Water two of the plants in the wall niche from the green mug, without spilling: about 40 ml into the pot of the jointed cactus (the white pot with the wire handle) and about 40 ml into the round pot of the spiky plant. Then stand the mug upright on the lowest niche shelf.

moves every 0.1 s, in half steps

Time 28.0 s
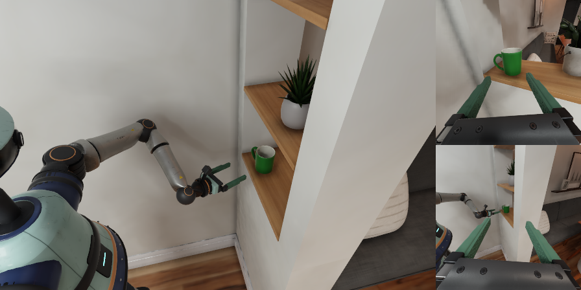C540 R510616262519516597597510479080e447657208 L509684426576518563564500423080e425642438

hold
hold
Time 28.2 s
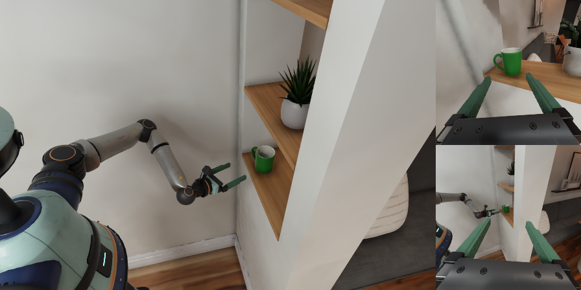C540 R510616262519516597597510479080e447657208 L509684426576518563564500423080e425642438

hold
hold
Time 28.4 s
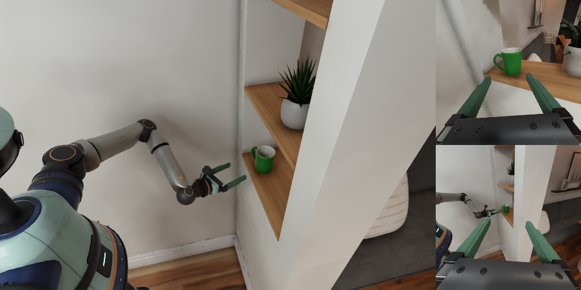C540 R510616262519516597597510479080e447657208 L509684426576518563564500423080e425642438

L500502500
hold
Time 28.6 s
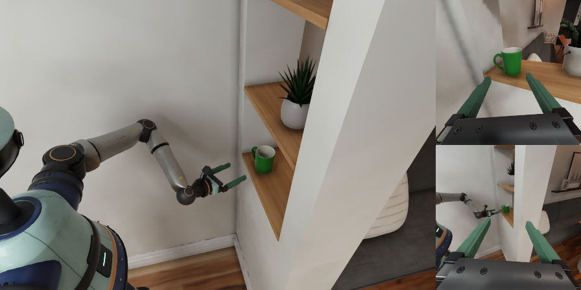C540 R510616262519516597597510479080e447657208 L509684426576518563564500423080e425642438

L500502500
hold
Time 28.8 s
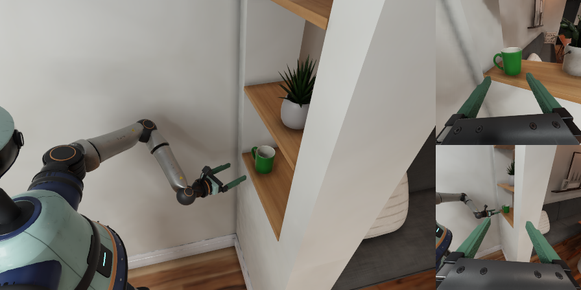C540 R510616262519516597597510479080e447657208 L509684426576518563564500423080e425642438

hold
hold
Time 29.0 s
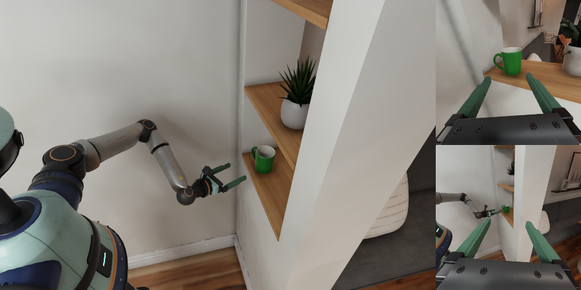C540 R510616261519516597597510479080e447657208 L509685426576518563564500423080e425642438

hold
hold
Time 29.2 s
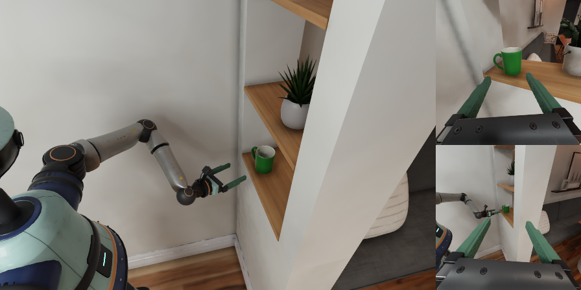C540 R510616261519516597597510479080e447656208 L509685426576518563564500423080e425642438

hold
hold
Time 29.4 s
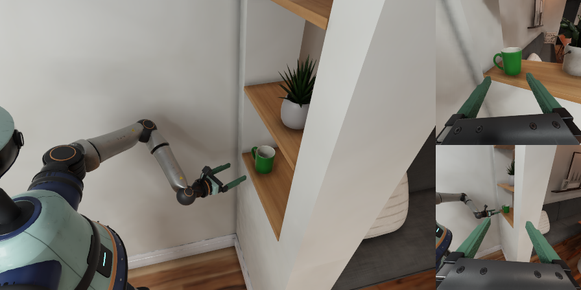C540 R510616261519516597597510479080e447656208 L509685426576518563564500423080e425642438

hold
hold
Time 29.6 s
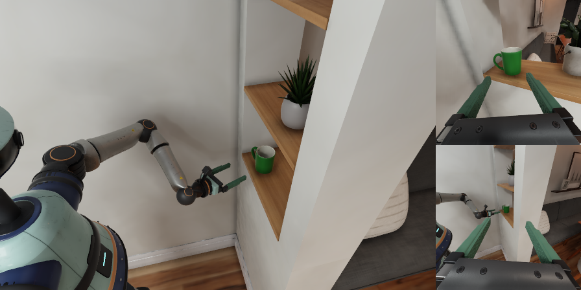C540 R510616261519516597597510479080e447656208 L509685426576518563564500423080e425642438

hold
hold
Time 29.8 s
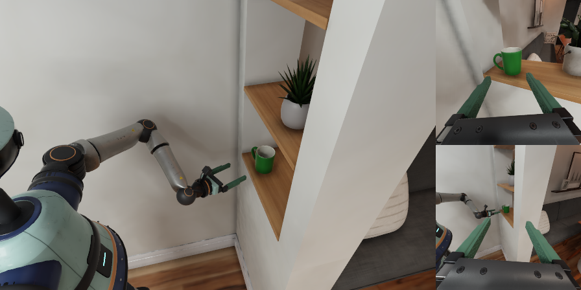C540 R510616261519516597597510479080e447656208 L509684426576518563564500423080e425642438

hold
hold
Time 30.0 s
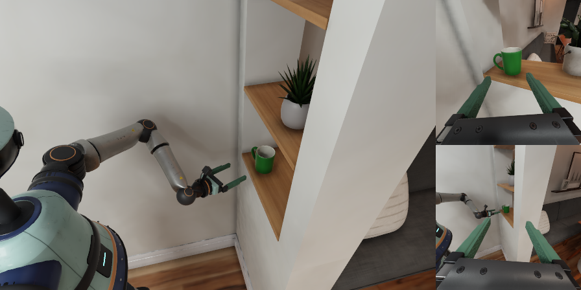C540 R510616261519516597597510479080e447656208 L509684426576518563564500423080e425642438

done
